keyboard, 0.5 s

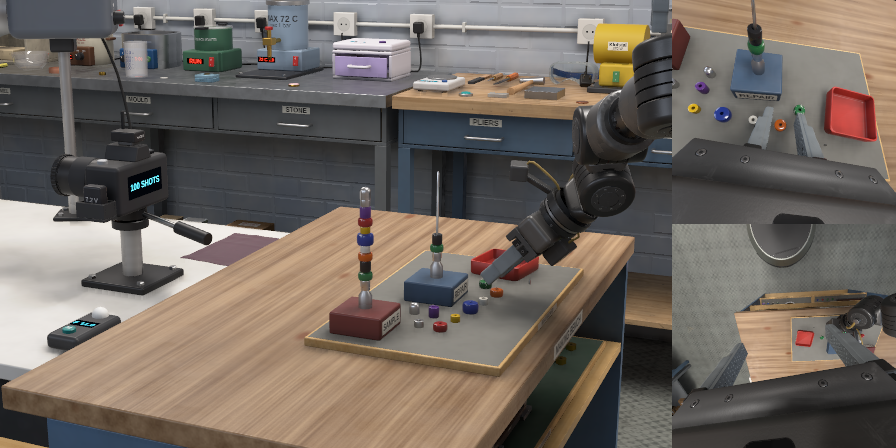R 462 130 1628, 0 100 0, -25 0 -97, 110. L 224 467 1509, -59 71 39, 55 0 83, 31. Camera 517, 0 25 97, 100 1 0

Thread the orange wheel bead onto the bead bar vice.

L> d1 f12
